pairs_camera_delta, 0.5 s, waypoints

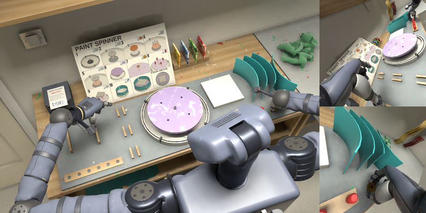R 513 4 1414, 3 58 82, 51 -71 48, 21, tips 15 27 125, 23 63 126, 6 64 125, -10 40 63, -21 39 57. L -224 37 1231, 16 39 91, -51 82 -26, 72, tips 15 13 123, 16 -105 124, 6 -43 74, -10 -40 67, -21 -39 60. Base. Camera 1199, -3 -58 -82

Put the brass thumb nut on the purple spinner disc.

R: position x=-1 y=-13 z=-18 grip=-15 thumb thumb_x=+1 thumb_y=+19 thumb_z=-5 index index_x=-1 index_y=-11 index_z=-3 middle middle_x=+0 middle_y=-10 middle_z=-3 ring ring_x=+0 ring_y=+0 ring_z=-5 little little_x=+0 little_y=+1 little_z=-4 | L: position x=+0 y=+0 z=+0 grip=+1 thumb thumb_x=+0 thumb_y=+0 thumb_z=+0 index index_x=+0 index_y=+0 index_z=+0 middle middle_x=+0 middle_y=+0 middle_z=+0 ring ring_x=+0 ring_y=+0 ring_z=+0 little little_x=+1 little_y=+1 little_z=+1 | base forward=+0 left=+0 turn_left=+0.0
